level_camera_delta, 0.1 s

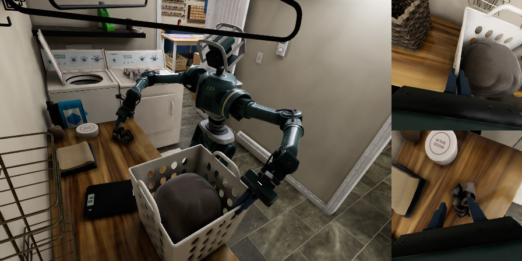R -371 670 1050, -41 91 3, 30 10 95, 50. L 191 534 406, -62 70 -35, -56 -8 83, 5. Camera 1717, 6 54 84, 99 -11 0

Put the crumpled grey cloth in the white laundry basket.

R501498499500499501500 L501499507501504499495
